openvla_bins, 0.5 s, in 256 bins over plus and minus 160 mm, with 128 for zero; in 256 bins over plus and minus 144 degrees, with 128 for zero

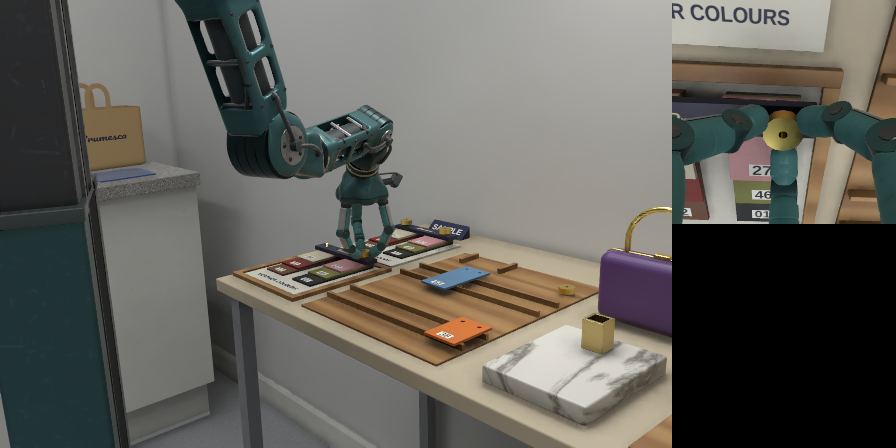R 52 48 1241, 4 97 24, 20 22 -95, 21, tips 0 -20 151, 16 9 151, -15 9 151. Base. Camera 1193, -4 -97 -24

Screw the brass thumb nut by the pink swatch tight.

128 127 127 128 120 126 48 128 122 130 134 132 130 122 132 130 128 128 128
